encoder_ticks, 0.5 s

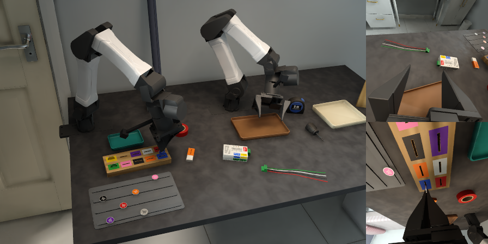R joints 43 12 106 50 76 -50, 307 -60 54, -1 32 -95, -100 -8 -1, 1. L joints -52 -30 154 39 36 112, 300 342 118, 75 -37 -56, -43 -90 2, 75. Camera 1180 -256 853, -76 23 -61, 27 96 3
2536,2182,3256,2614,2914,1477,1,1459,1701,3800,2493,2455,3326,75

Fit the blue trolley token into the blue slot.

2534,2192,3256,2605,2914,1474,0,1459,1701,3800,2493,2455,3326,75
